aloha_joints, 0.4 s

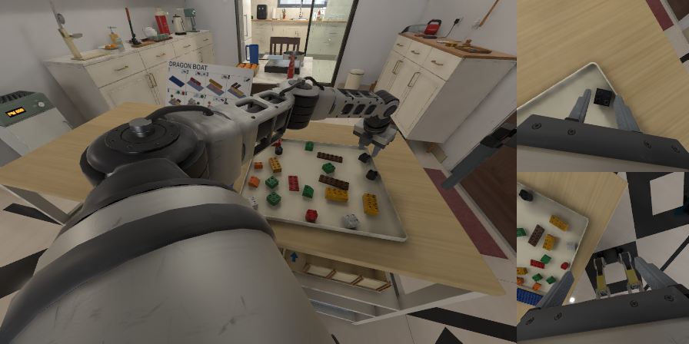R joints 112 9 -88 86 -69 97 -102, 402 27 263, 0 0 -100, 0 -100 0, 110. L joints 84 30 -94 40 85 -58 18, 683 332 53, 40 4 -91, 9 -100 0, 42. Torso joints 367. Base. Head 62 44. Camera 79 72 444, 34 63 -70, 88 -47 0
[1.458, 0.524, -1.649, 0.698, 1.481, -1.009, 0.314, 0.38, 1.951, 0.156, -1.541, 1.494, -1.202, 1.685, -1.777, 1.00, 0.367, 0.000, 0.000, 0.000, 1.077, 0.776]

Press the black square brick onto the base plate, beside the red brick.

[1.456, 0.488, -1.637, 0.628, 1.505, -1.044, 0.268, 0.38, 1.951, 0.156, -1.541, 1.494, -1.202, 1.684, -1.777, 1.00, 0.367, 0.000, 0.000, 0.000, 1.074, 0.775]
